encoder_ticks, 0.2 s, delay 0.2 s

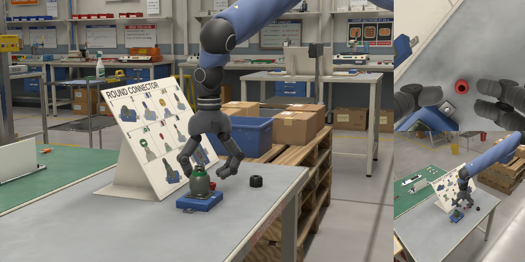R joints 119 21 -127 107 -58 19 -57, 737 -68 884, -1 1 -100, -65 -76 0, 39, tips 0 -32 159, 15 30 161, -15 30 160. Torso joints 595. Camera 80 1022 1246, 53 -83 -19, -84 -54 -2
3404,2286,602,3264,1392,2267,1402,39,0,-32,159,15,30,161,-15,30,160,595

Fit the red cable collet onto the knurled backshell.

3385,2284,598,3261,1399,2249,1401,29,0,-26,159,15,24,160,-15,25,159,595
